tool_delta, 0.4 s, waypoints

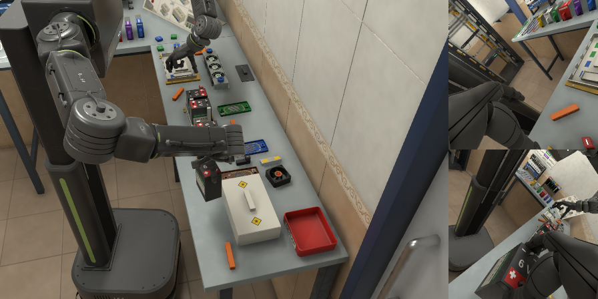R -36 799 753, 0 100 0, -40 0 92, 64, tips 13 2 105, 20 79 105, 5 79 105, -8 34 49, -18 33 45. L -141 835 1275, 1 100 -1, 99 -1 -14, 80, tips 12 7 104, 20 -86 105, 5 -86 106, -8 -34 54, -18 -33 50. Base. Camera 1886, 0 69 72, 100 -1 0

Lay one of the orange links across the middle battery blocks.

R462602457500501448485t501527498i499485501m500486499r500501499l500501499 L545462537501500528501t500500500i500500500m500500500r500500501l500500500 B500500500
